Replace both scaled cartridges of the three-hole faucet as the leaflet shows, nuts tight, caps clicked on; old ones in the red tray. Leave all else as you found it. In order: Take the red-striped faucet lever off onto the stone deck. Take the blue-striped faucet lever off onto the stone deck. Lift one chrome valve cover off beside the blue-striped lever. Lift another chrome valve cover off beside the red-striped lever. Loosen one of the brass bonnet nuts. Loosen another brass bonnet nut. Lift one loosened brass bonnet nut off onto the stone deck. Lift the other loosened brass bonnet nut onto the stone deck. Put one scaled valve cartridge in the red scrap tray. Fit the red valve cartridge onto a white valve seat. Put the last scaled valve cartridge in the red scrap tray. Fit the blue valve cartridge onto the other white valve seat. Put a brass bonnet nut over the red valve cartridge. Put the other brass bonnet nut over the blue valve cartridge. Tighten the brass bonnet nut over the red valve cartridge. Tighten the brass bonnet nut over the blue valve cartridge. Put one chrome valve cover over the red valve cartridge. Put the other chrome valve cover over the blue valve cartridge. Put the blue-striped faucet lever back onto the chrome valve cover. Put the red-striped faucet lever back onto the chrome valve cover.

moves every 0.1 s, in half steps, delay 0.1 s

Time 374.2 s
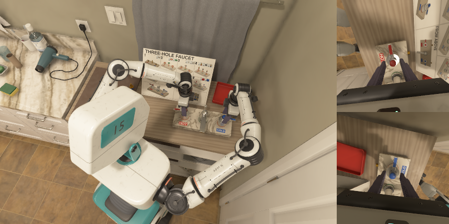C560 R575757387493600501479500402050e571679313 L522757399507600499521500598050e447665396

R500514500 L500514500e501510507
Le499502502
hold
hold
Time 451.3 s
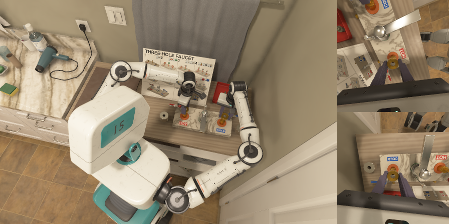C560 R575755387500600500407500538038e575690312 L522755399500600500458500409038e449666395

R500528500 L500530500
R500528500 L500528500
R500526500 L500524500
R500522500 L500522500
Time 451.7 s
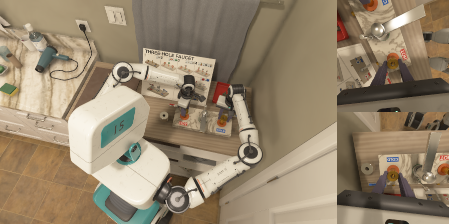C560 R575761388500600500407500538038e576693312 L522761399500600500458500409038e451668396

R501520498 L499522497
R501518498500508500500 L501518498500506500500
R500510500502546501500e501498498 L500510500500546500500
R500508500500586500500e498494499 L500504500500588500500
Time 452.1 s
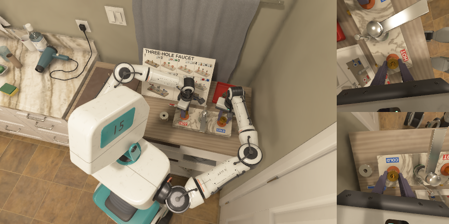C560 R575764387500600501414500551038e576694312 L522764399500600500445500416038e451671397

R501506498500604500500e499492502 L500504500500606500500
R501504498500608500500 L500504500500608500500
R501504498499610502500 L500504500500608500500
R503504499499610502500e497492501 L500504500500610500500
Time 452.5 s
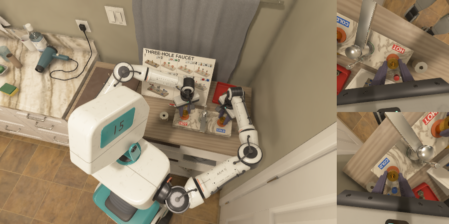C560 R575764388500600500477500597038e576693312 L522764399500600500402500482038e450676401

R503504499500608500500 L500504500500610500500
R501504498500608500500 L500504500500610500500
R501504498500610500500 L500504500500610500500
R501504498500610500500e498490499 L500504500500610500500
